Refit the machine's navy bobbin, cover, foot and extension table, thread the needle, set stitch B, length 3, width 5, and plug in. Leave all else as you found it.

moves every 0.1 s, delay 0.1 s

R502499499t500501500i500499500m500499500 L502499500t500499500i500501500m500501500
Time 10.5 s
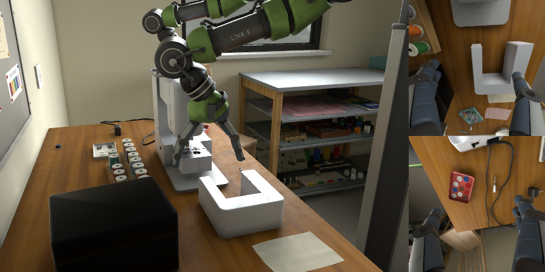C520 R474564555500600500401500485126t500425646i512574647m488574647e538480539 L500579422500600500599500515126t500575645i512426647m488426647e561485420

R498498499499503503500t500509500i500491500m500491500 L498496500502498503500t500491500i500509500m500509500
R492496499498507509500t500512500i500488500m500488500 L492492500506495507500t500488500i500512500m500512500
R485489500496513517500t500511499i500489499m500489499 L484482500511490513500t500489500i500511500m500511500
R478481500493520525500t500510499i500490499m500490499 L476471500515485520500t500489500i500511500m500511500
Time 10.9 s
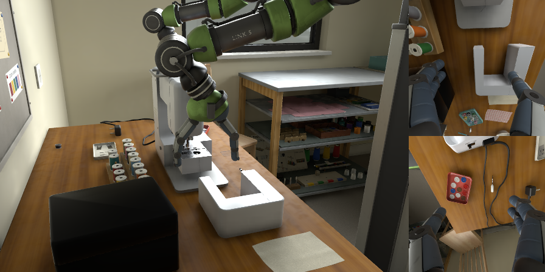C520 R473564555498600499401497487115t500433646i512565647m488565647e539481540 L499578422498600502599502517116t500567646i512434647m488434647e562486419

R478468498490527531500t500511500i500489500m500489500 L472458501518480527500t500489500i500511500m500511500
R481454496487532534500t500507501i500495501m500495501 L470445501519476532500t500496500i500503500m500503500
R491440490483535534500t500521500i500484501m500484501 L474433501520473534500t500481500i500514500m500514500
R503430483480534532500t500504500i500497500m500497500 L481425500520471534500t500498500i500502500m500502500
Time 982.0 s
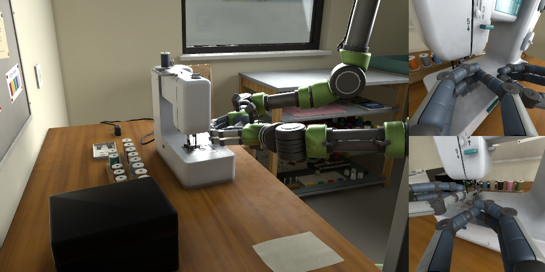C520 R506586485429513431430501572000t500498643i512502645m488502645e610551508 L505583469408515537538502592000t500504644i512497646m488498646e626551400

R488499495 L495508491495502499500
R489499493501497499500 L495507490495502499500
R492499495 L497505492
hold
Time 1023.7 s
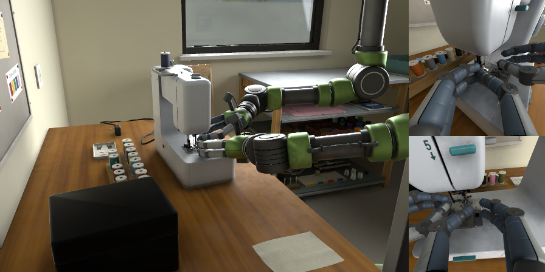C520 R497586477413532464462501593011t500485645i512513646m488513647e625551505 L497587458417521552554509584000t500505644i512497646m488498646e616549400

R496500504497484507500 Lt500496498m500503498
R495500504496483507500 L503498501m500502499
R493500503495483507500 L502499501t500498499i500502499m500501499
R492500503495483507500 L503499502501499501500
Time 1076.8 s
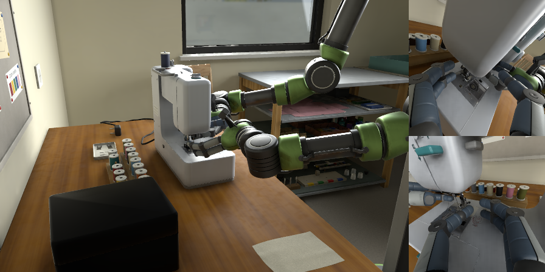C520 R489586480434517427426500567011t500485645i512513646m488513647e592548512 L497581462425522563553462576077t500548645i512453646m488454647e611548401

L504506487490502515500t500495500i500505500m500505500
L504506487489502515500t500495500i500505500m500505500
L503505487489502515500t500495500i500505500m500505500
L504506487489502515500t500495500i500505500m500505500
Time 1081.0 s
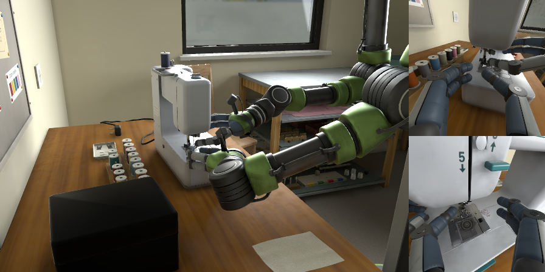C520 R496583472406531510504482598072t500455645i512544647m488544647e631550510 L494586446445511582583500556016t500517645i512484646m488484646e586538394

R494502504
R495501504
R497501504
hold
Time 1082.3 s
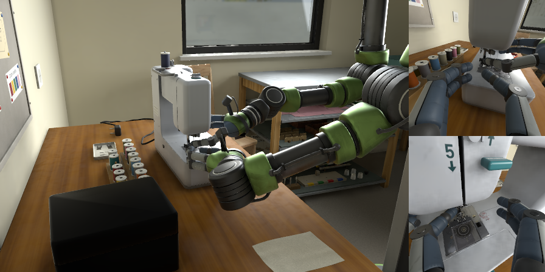C520 R493584474406532510504482598072t500455645i512544647m488544647e629551509 L494586446445511582583500556016t500517645i512484646m488484646e586538394

hold
hold
hold
hold
hold
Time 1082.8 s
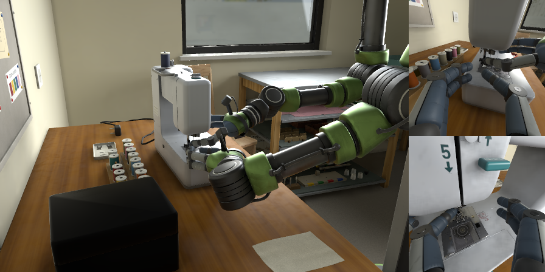C520 R493584474406532510504482598072t500455645i512544647m488544647e629551509 L494586446445511582583500556016t500517645i512484646m488484646e586538394

hold
R501500500
hold
R501501500
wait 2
R500500500
R500501500500500501500
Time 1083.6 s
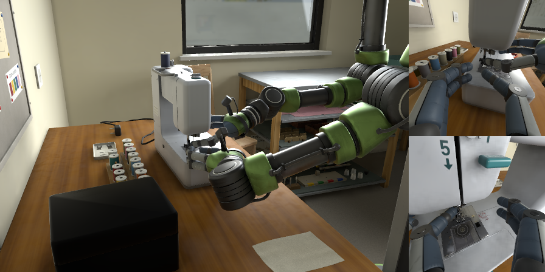C520 R493585474406532510504482598072t500455645i512544647m488544647e629551509 L494586446445511582583500556016t500517645i512484646m488484646e586538394

hold
R501501500
hold
hold
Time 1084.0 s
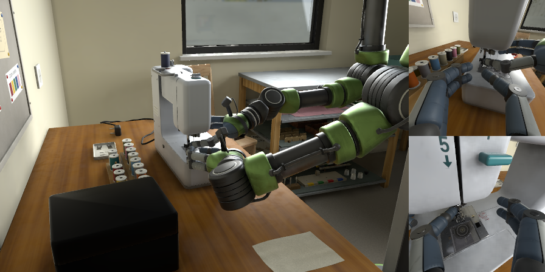C520 R492585474405531510505482598072t500455645i512544647m488544647e628551509 L494586446445511582583500556016t500517645i512484646m488484646e586538394

R501501500
hold
R501501500
hold
hold
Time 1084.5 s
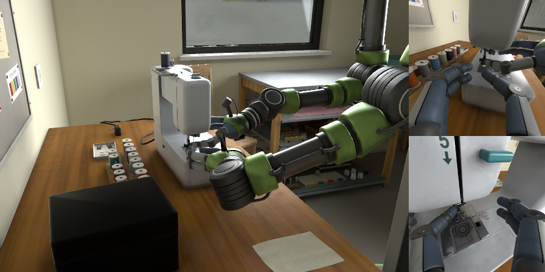C520 R493585474405531510504482598072t500455645i512544647m488544647e628551509 L494586446445511582583500556016t500517645i512484646m488484646e586538394

R501500500
hold
hold
R501500500
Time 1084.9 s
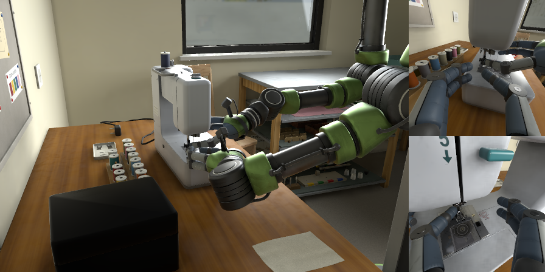C520 R493586474405531510504482598072t500455645i512544647m488544647e628551509 L494586446445511582583500556016t500517645i512484646m488484646e586538394

hold
R500500500
hold
R499500499
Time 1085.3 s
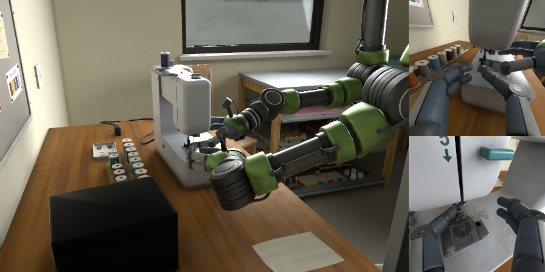C520 R493586474405531510504482598072t500455645i512544647m488544647e628551509 L494586446445511582583500556016t500517645i512484646m488484646e586538394

R499500499
hold
R500500500501501500500
hold
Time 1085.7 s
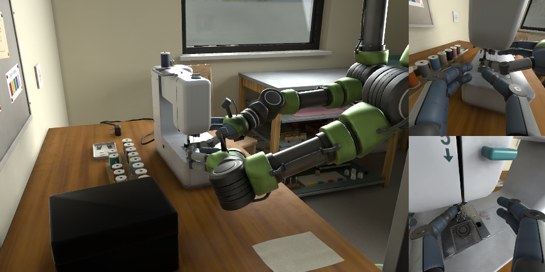C520 R492586474405531510504482598072t500455645i512544647m488544647e628551509 L494586446445511582583500556016t500517645i512484646m488484646e586538394

hold
R500500500500500500500
hold
Rt500500501
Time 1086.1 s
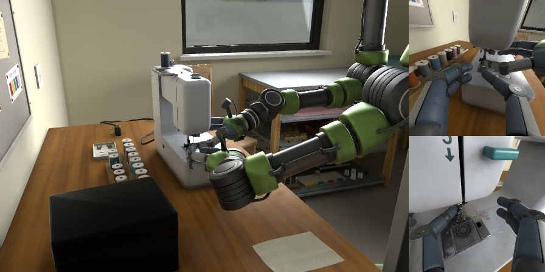C520 R492586474405531511505482598073t500454645i512544647m488544647e628551509 L494586446445511582583500556016t500517645i512484646m488484646e586538394

hold
hold
hold
Rt500502500
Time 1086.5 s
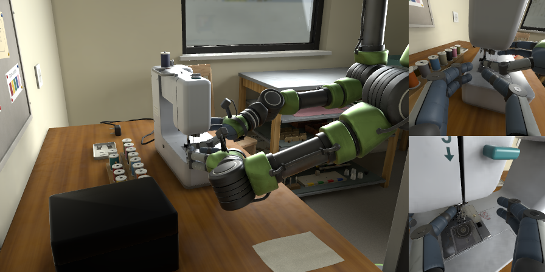C520 R492586474405531510505482598074t500453646i512544647m488544647e628551509 L494586446445511582583500556016t500517645i512484646m488484646e586538394

R500500500
R499500500
Rt500502499
R499501500
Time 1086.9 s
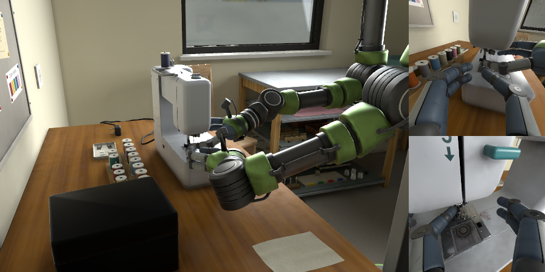C520 R492586474405531510505482598073t500454646i512544647m488544647e627551509 L494586446445511582583500556016t500517645i512484646m488484646e586538394

Rt500502499
R499501499
Rt500503500
R500500500
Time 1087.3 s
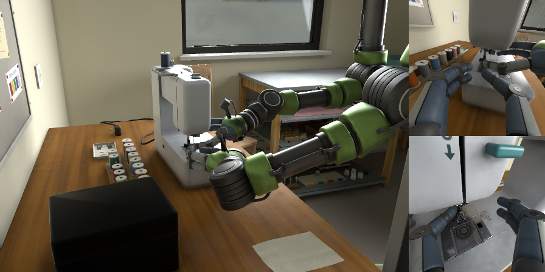C520 R491586474405531510505482598073t500454645i512544647m488544647e627551509 L494586446445511582583500556016t500517645i512484646m488484646e586538394

hold
hold
Rt500502501
hold
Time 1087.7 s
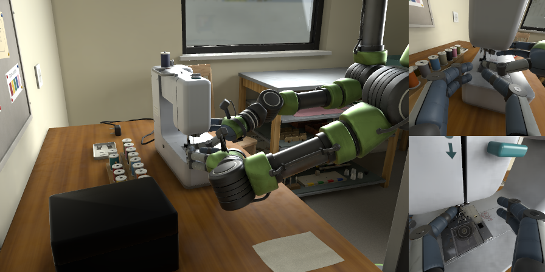C520 R491586473405531510505482598072t500455645i512544647m488544647e627551509 L494586446445511582583500556016t500517645i512484646m488484646e586538394

hold
hold
R500500500
hold
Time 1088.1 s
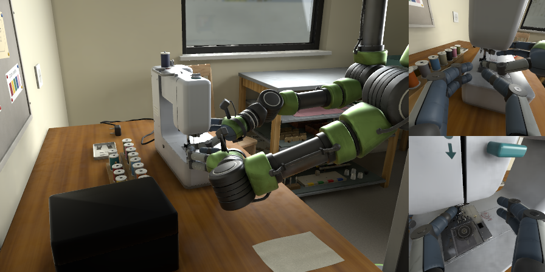C520 R491586474405531510505482598073t500454646i512544647m488544647e627551509 L494586446445511582583500556016t500517645i512484646m488484646e586538394

R500501500
R500501499
R500501499
R499501499
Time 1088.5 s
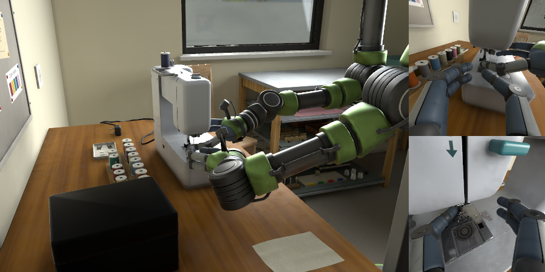C520 R491587473405531510505482598072t500455646i512544647m488544647e626551509 L494586446445511582583500556016t500517645i512484646m488484646e586538394

R499501499
R499501499t500501499
hold
hold
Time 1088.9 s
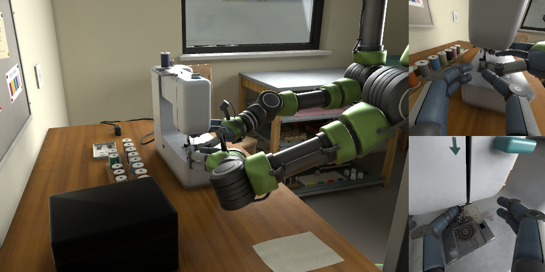C520 R491587473405531510505482598071t500456645i512544647m488544647e626551509 L494586446445511582583500556016t500517645i512484646m488484646e586538394

R500500500
hold
hold
R500500500500499500500
R499500499t500500501
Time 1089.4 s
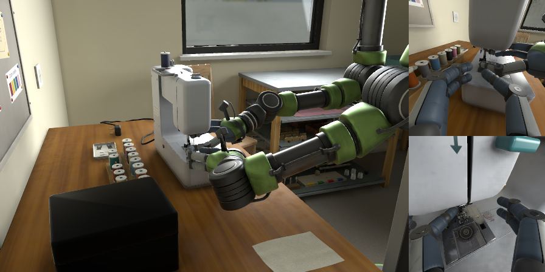C520 R490587473405531510505482598072t500455645i512544647m488544647e626551508 L494586446445511582583500556016t500517645i512484646m488484646e586538394

R498500499
R498499498
R498499499
hold
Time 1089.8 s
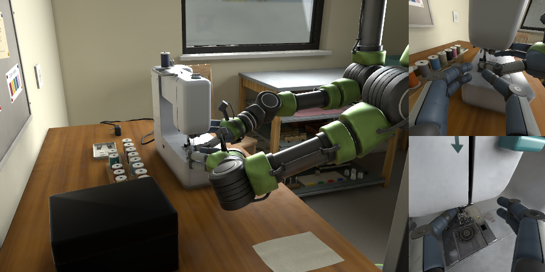C520 R490587472405531510504482598072t500455646i512544647m488544647e625551508 L494586446445511582583500556016t500517645i512484646m488484646e586538394

hold
hold
R501499499
R501498497
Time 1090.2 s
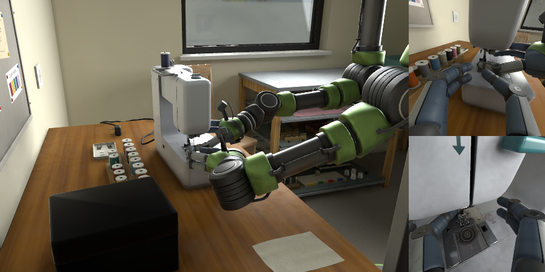C520 R489587472405531510504482598072t500455646i512544647m488544647e625551508 L494586446445511582583500556016t500517645i512484646m488484646e586538394

R501497496
R501497496
R503496497
R506495497t500499500
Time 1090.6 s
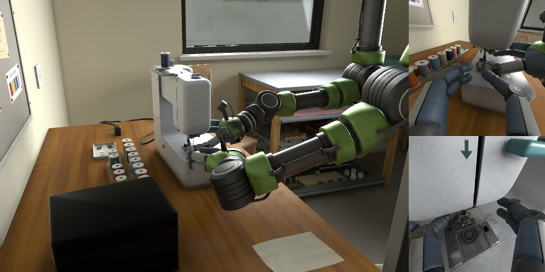C520 R489587471405531510504482598072t500455646i512544647m488544647e624551508 L494586446445511582583500556016t500517645i512484646m488484646e586538394

R508493497
R509493497
R510494499
R510495502
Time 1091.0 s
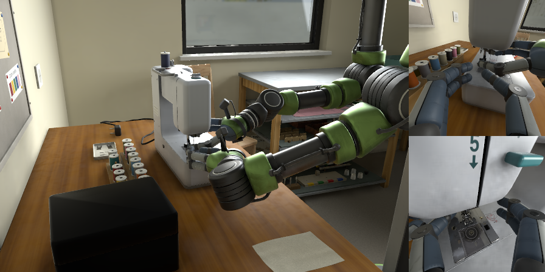C520 R491585470405531510504482598072t500454646i512544647m488544647e626551509 L494586446445511583583500556016t500517645i512484646m488484646e586538394

R510495504
R510495505
R511496505
R510496504
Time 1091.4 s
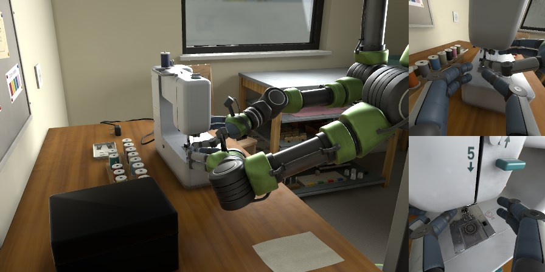C520 R494584471405531510504482598073t500454646i512544647m488544647e629551510 L494586446445511583583500556016t500517645i512484646m488484646e586538394

R507497503
hold
hold
hold
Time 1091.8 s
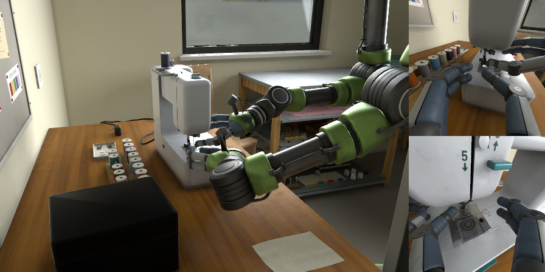C520 R496583472405531510504482598073t500454646i512544647m488544647e631550511 L494586446445511582583500556016t500517645i512484646m488484646e586538394

hold
hold
hold
R502499500
R503499500
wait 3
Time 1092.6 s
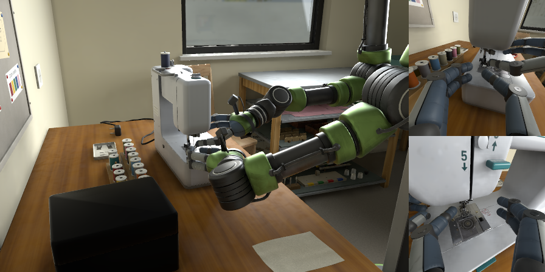C520 R497583472405531510504482598073t500454646i512544647m488544647e632550511 L494586446445511582583500556016t500517645i512484646m488484646e586538394

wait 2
R502499500
R503499500
hold
R502499500500501500500
hold
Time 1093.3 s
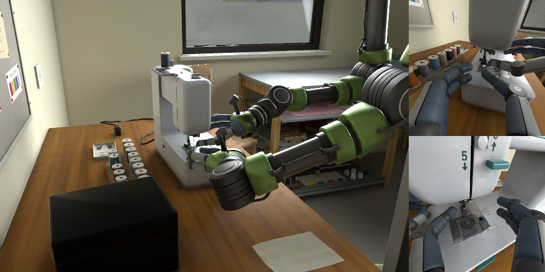C520 R497583472405531510504482598073t500454646i512544647m488544647e632550511 L494586446445511582583500556016t500517645i512484646m488484646e586538394

hold
hold
hold
R502499500
hold
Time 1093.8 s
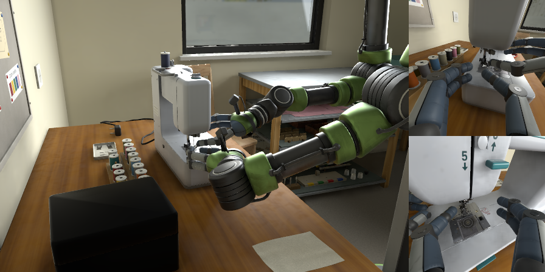C520 R497583472406531510505482598073t500454646i512544647m488544647e632550511 L494586446445511582583500556016t500517645i512484646m488484646e586538394

hold
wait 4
R502499500
R503499500
hold
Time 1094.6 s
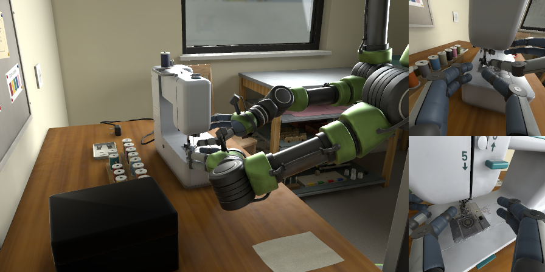C520 R498583472406531510505482598073t500454646i512544647m488544647e632550511 L494586446445511582583500556016t500517645i512484646m488484646e586538394

hold
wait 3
R498500500
R494501501
R491502502
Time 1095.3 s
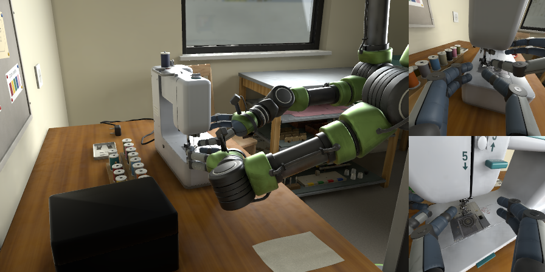C520 R498583472406531510505482598073t500454646i512544647m488544647e633550511 L494586446445511582583500556016t500517645i512484646m488484646e586538394

R490502502
R491501503
R493501504
R495501504
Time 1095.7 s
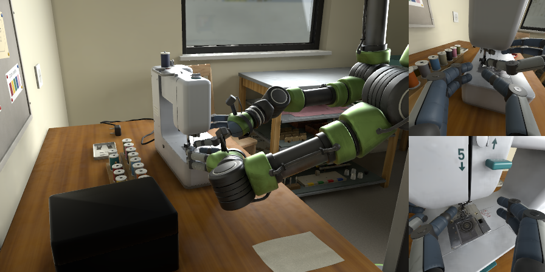C520 R495584473406531510505482598073t500454646i512544647m488544647e630550510 L494586446445511582583500556016t500517645i512484646m488484646e586538394

R496501505
R497500504
R498500504
hold
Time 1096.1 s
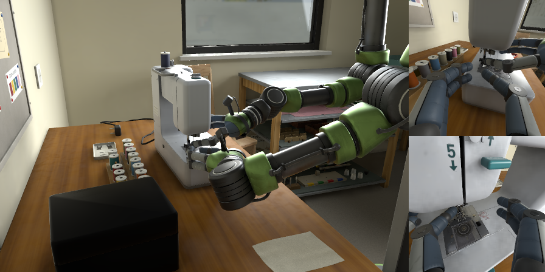C520 R493584474406531510505482598073t500454646i512544647m488544647e629551509 L494586446445511582583500556016t500517645i512484646m488484646e586538394

hold
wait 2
R501500500
R501501500
R501502500
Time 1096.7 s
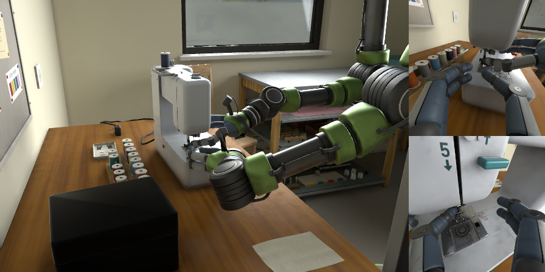C520 R493584475406531510505482598073t500454646i512544647m488544647e629551509 L494586446445511582583500556016t500517645i512484646m488484646e586538394

R501503500500500501500
hold
R501502500
hold
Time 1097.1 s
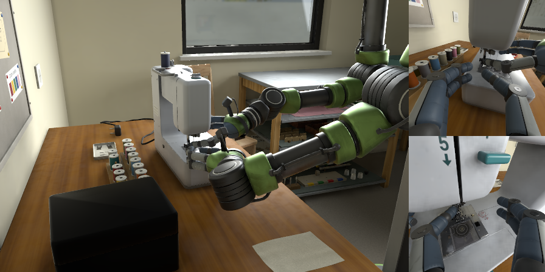C520 R493585475405531510505482598073t500454646i512544647m488544647e629551509 L494586446445511582583500556016t500517645i512484646m488484646e586538394

R500501500
hold
R499501499
R499501499t500500499
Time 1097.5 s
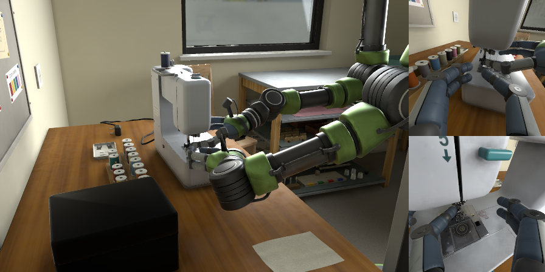C520 R493586475405530510505482598073t500454646i512544647m488544647e629551509 L494586446445511582583500556016t500517645i512484646m488484646e586538394

R498500499t500501499
R498500499
R498501499
R498502498
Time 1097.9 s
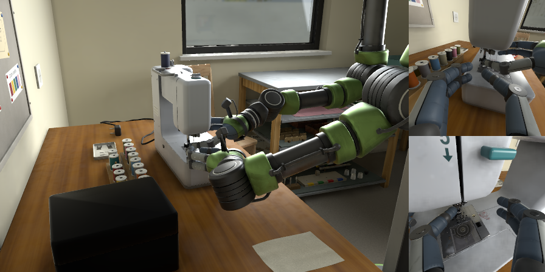C520 R492586474405530510505482598072t500455645i512544647m488544647e628551509 L494586446445511582583500556016t500517645i512484646m488484646e586538394

hold
R498502498
R498502498t500501501
R498502498
